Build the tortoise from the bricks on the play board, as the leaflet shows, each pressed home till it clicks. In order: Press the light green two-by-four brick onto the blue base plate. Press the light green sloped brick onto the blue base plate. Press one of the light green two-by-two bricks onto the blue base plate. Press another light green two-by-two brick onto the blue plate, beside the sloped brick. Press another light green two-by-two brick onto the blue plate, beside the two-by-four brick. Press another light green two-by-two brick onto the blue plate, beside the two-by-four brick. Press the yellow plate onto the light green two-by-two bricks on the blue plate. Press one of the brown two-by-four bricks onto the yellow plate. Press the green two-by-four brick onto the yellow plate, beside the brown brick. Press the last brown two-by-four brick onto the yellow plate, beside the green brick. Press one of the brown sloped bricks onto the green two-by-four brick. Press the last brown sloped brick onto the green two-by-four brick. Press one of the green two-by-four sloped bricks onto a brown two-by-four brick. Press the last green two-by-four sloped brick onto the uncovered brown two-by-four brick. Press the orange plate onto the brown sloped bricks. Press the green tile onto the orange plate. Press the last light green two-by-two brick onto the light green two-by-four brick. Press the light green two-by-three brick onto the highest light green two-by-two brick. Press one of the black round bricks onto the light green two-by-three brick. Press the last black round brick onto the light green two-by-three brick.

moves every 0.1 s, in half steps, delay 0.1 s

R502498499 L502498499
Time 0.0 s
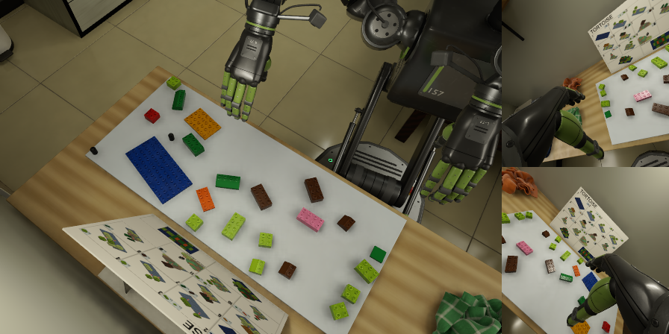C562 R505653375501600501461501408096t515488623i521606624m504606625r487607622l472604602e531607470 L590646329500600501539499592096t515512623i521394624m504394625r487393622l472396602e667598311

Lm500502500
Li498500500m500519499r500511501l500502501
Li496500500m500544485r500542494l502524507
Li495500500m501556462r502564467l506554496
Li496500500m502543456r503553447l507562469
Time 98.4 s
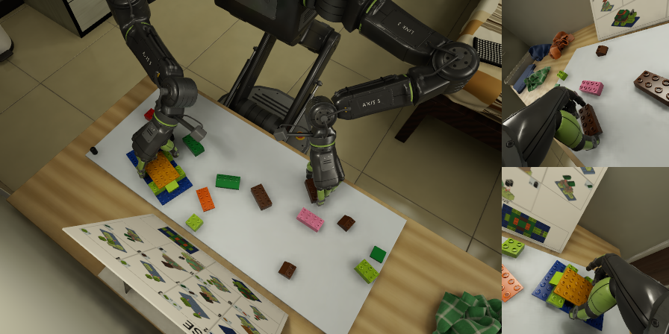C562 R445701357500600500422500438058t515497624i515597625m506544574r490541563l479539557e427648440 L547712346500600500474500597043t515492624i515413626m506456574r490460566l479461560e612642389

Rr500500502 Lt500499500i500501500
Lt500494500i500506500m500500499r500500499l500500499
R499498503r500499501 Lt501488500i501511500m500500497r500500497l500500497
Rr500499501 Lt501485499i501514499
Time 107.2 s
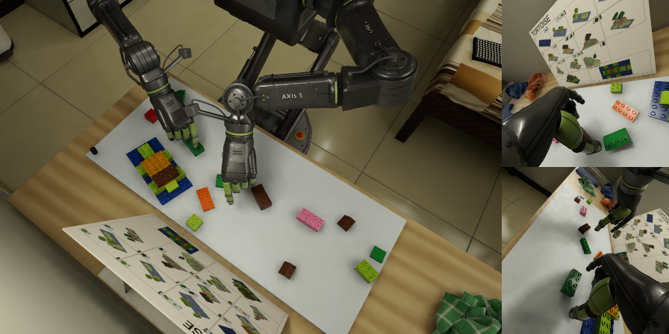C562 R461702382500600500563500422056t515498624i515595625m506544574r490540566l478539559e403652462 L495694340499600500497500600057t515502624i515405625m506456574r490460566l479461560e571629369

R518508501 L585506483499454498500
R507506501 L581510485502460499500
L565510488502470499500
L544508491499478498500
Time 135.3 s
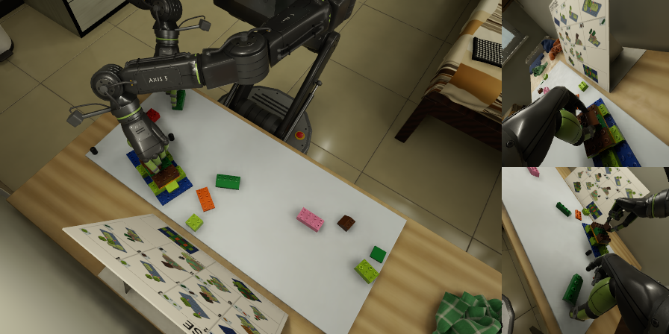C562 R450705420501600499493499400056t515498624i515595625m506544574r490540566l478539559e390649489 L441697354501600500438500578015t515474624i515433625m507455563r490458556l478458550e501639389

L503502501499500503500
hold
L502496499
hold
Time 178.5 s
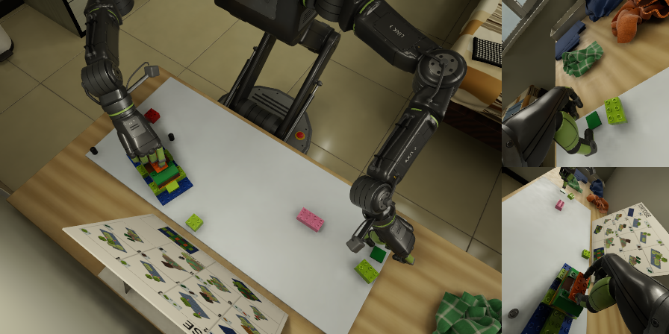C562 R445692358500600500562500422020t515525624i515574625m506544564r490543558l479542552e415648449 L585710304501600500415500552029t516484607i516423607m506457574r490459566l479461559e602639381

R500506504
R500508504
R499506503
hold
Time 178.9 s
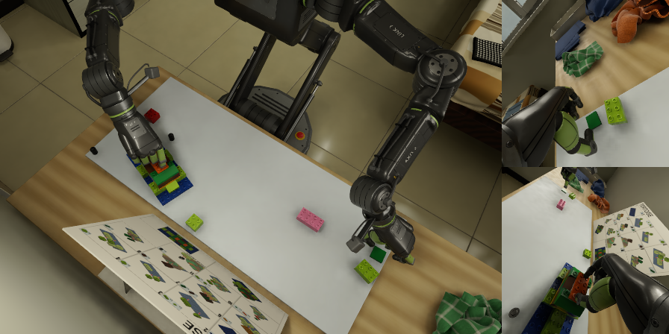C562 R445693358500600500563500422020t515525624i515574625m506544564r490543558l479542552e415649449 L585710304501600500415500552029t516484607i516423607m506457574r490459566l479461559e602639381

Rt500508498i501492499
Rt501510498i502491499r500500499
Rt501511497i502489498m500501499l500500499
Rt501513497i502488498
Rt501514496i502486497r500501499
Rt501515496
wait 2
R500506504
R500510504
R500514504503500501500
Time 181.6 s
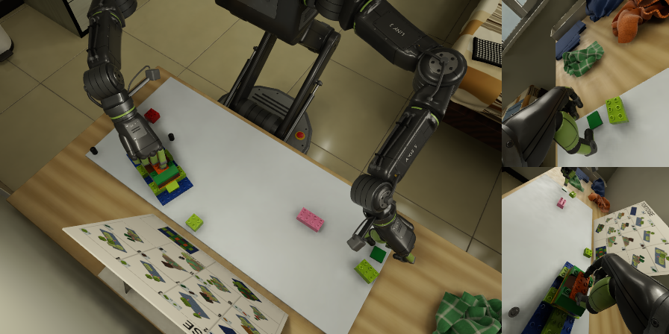C562 R445695358500600500563500422020t515525624i515575625m506545563r490543556l478542551e416650448 L585710305500600500415500552029t516484607i516423607m506457574r490459566l479461559e602639380

L499538498
L499526498
L497514499
hold
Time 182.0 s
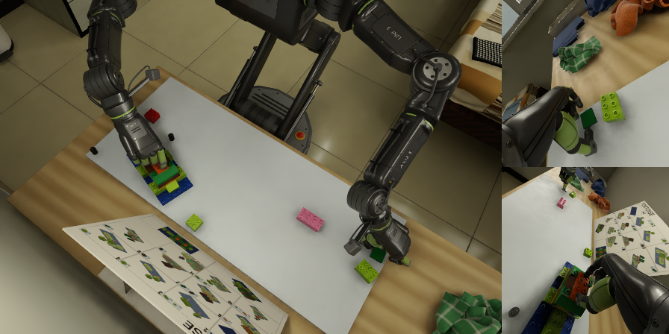C562 R445695358500600500563500422020t515525624i515575625m506545563r490543556l478542551e416650448 L585717304500600500414500551029t516484607i516423607m506457574r490459566l479461559e600641379

hold
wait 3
L496500495
L495502494
hold
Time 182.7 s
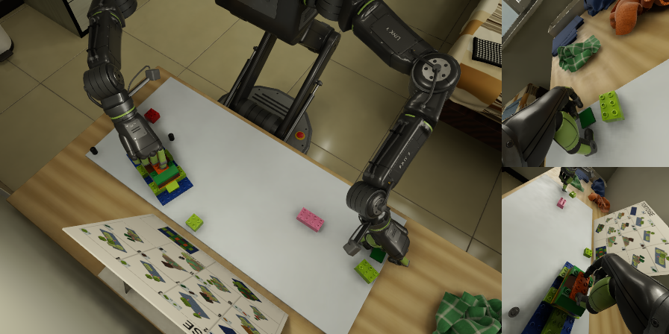C562 R445695358500600500563500422020t515525624i515575625m506545563r490543556l478542551e416650448 L585718304500600500414500551029t516484607i516423607m506457574r490459566l479461559e599641379

L497500499
hold
R497542508t501514497m500500499 Lt500498499i500503500
R498524505503500501500t500510498i501488498m500499501r500499501l500500501 Lt501495499i501505500
R499502503502500499500t500499500i501496500m500499505r499500503l501498503
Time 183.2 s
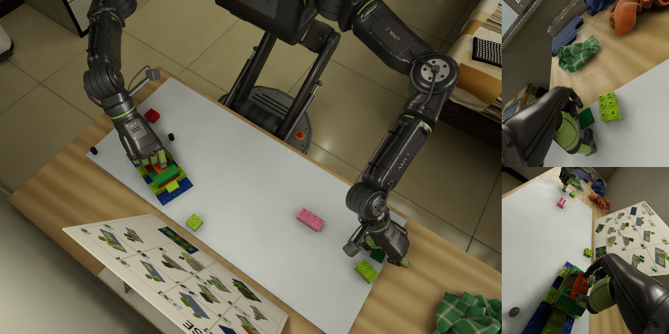C562 R445695358500600500563500422020t515525624i515575625m506545563r490543556l478542551e416650448 L585718304500600500414500551027t516483607i516424607m506457574r490459566l479461559e599641379

R499492503t500491501i500503501m500499510r500496506l501497505 Lt501496500i501505500
R500486504t500489501i500505501r500498507l501498506e498488501 Li500505500
R501472506498500501500t499488500i499506500m500500506l500499505e496482502 Lt500498500i500505500
R500460504t500494500i500503500m500500503r500500504e499476498 Li500505500
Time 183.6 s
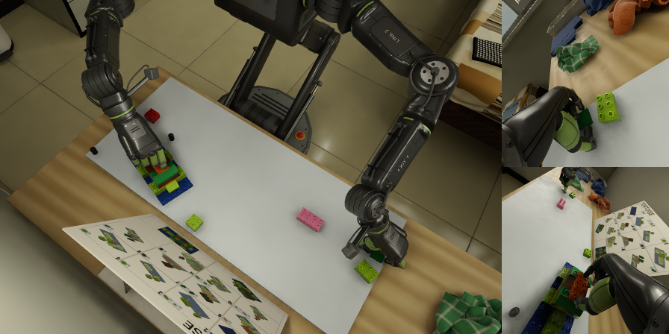C562 R445694358500600501563501422027t515519624i515577626m506544571r490540562l479539556e415649448 L585719303500600500414500551020t517478606i517429607m506457574r490459566l479461559e599641379

R499470503t500498500 Lt500497500i500505500
R499488503t500501500l500500501 Lt500497500i500505500
Lt500501500i500500501
Lt500498499i500502499m500499499
Lt500495498i501505497m500500497r500500497l500500498
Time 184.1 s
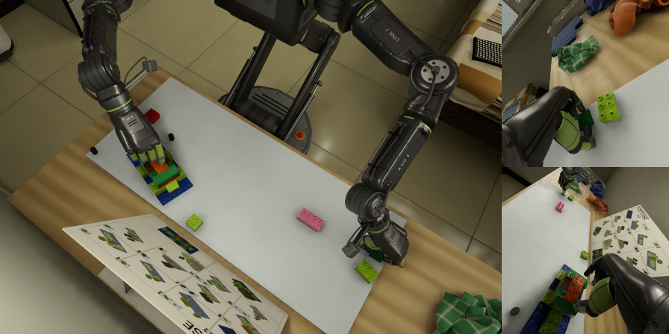C562 R445689358500600500563500422033t515514624i515580626m506544574r490540566l478539559e415646449 L585718303500600500414500551017t517477606i517434608m506457574r490459566l479461559e599641379

Lt500496499i500503498l501500497
Rt500503500i500496500 Li501505498m500500497r500500497
R487502506t500505500i500495500 L497486503500502500500t500497499m500500497r500500497l501499497
R472506511500502500500i500495500 L492470506500506500500t500496498i501507497m500500497r500500497
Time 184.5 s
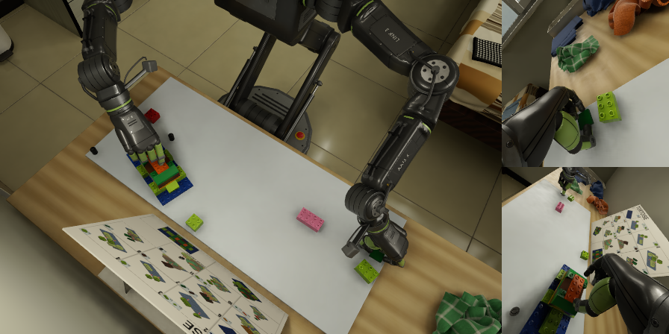C562 R445688358500600500563500422032t515514624i515579626m506544574r490540566l478539559e415646449 L584718304500600500414500551016t517475606i517433608m506457571r490460563l479461557e599641379

R449514519499510498500t500504500i500494500 L471456513498516501500t500494498i501509497m500500497l500500498
R431518527499516498500t500504500i500495500 L446448522498526501500m500500497r500500497l500500498e514482511
R412524534500520500500t500504500 L422448531500534500500
R399528535500522500500t500504500 L405454537500540500500t500493497m500500497r500499497l500499498
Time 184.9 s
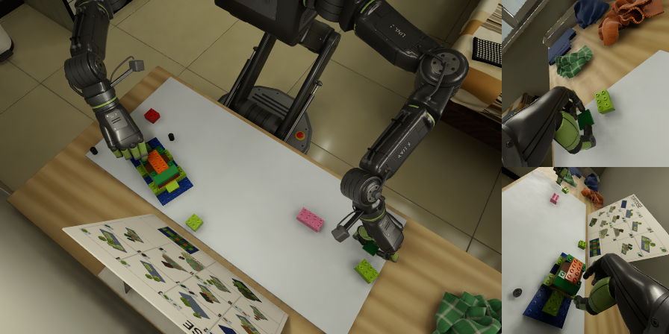C562 R432692362500600500556500417023t515520624i515572626m506544574r490540566l478539559e409648454 L576709307500600500423500563016t517475607i517433608m506457567r490460560l479460554e603639381

R393530536500524500500i500495499m500500499 L397462539500542500500
R394530538500524500500i500499500m499500500e468510545 L393470540500542500500
R401528534498522501500e473506541 L392474543500542500500m500499498r499499498l500499499
R413526531500520500500m500500501 L392478543500542500500
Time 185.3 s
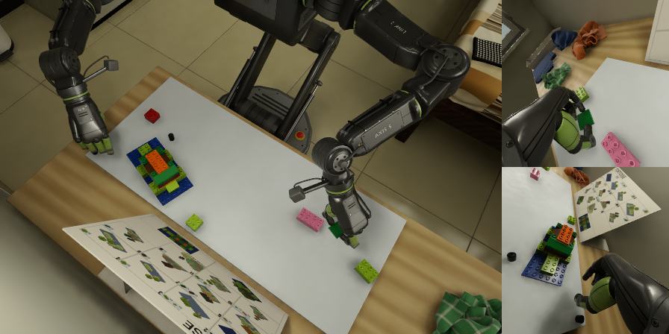C562 R412698369501600500542500409018t515523624i515569625m506544574r490540566l478539559e401651464 L556702314500600500443500582015t517475607i517433608m506457565r490459557l479459552e602636381

R436524523500516500500 L391482541501540502500e464482479
R457518516501512502500 L389484542501540502500
R478510510 L391484541500542500500
R492502506500502500500 L390488544500542500500
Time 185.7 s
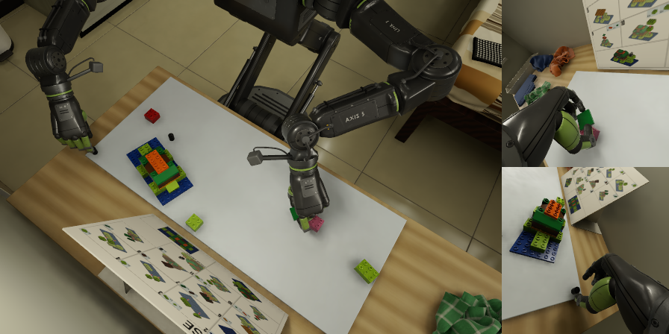C562 R397704374500600500530500405019t515523624i515570626m506544574r490540566l478539559e398653470 L529698324500600500475500597016t517475607i517433608m506456563r490458556l478459551e595633377

R499498503 L390490544500542500500e445484477
L390490544500542500500e439484477
L389490542501540502500e435486479
L389492542501540502500e434490482
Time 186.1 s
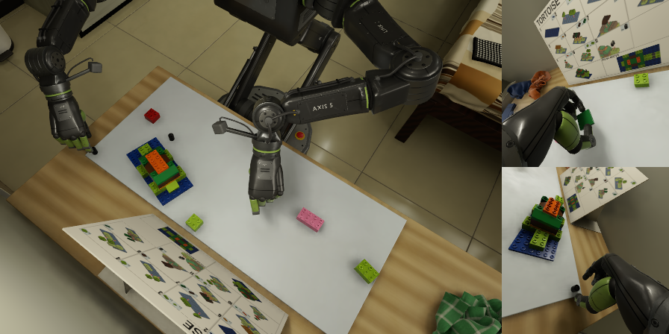C562 R396704374500600500530500405019t515523624i515570626m506544574r490540566l478539559e398654470 L505696333500600500507500600016t517475607i517433608m506456563r490458556l478459551e583630372

L389494542500542500500e429490484
L392496543500542500500e428496487
L390494544501542502500e425496490
L389496542501540502500e422498494
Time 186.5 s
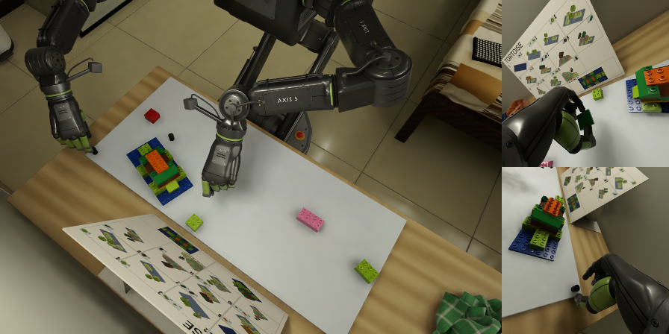C562 R396704374500600500530500405019t515523624i515570626m506544574r490540566l478539559e398654470 L481696343500600500537500593016t517475607i517433608m506456563r490458556l478459551e568628368

L391498541500540500500e420502497
L392498543498542501500e419506502
L401500539499538503500e427508505
L417502534501534502500e437510507
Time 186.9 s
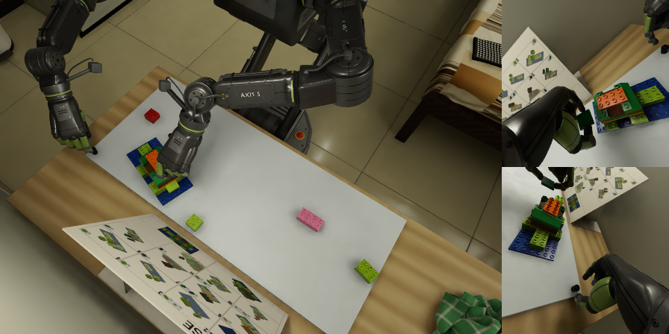C562 R396705374500600500530500405019t515523624i515570626m506544574r490540566l478539559e398654470 L457696352501600500564500577016t517475607i517433608m506456563r490458556l478459551e550628368

L438500524501526502500
L461502516500516500500
L480502509
L492500506499502503500
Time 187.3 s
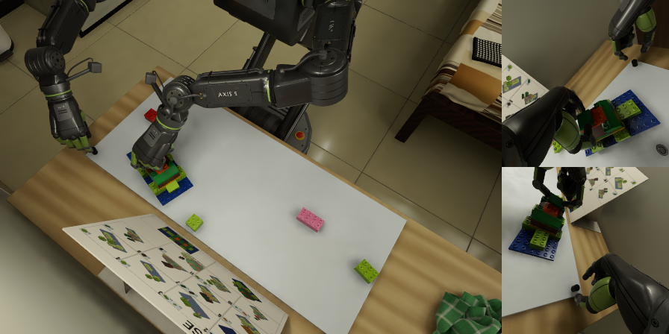C562 R396704374500600500530500405019t515523624i515570626m506544574r490540566l478539559e398654470 L445697356501600500575499566016t517475607i517433608m506456563r490458556l478459551e539630369

L499498503
hold
hold
hold
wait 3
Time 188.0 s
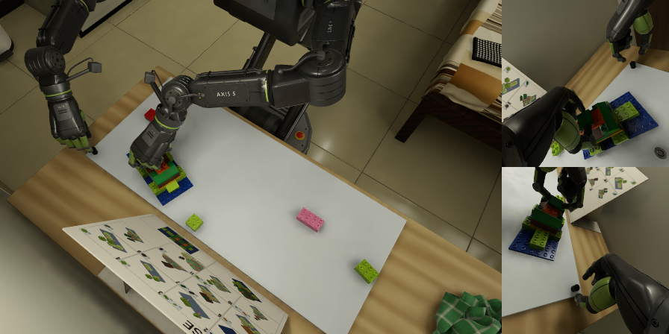C562 R396704374500600500530500405019t515523624i515570626m506544574r490540566l478539559e398654470 L443697357500600500576500565016t517475607i517433608m506456563r490458556l478459551e538630369

hold
hold
R504498500 L503498503
L506496504
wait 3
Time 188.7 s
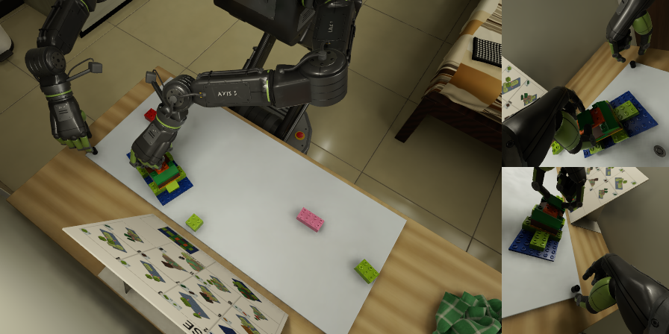C562 R397704374500600500530500405019t515523624i515570626m506544574r490540566l478539559e398654470 L444697357500600500576500565016t517475607i517433608m506456563r490458556l478459551e539630369

L502502504
L504506505
L503508503
R503496501 L503506501
hold
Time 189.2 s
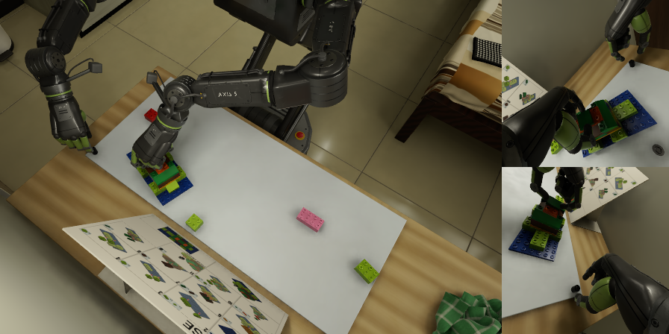C562 R396704374500600500530500405019t515523624i515570626m506544574r490540566l478539559e398654470 L444698357500600500576500565016t517475607i517433608m506456563r490458556l478459551e539631369

hold
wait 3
L499502503499502498500
L497502503499504498500
hold
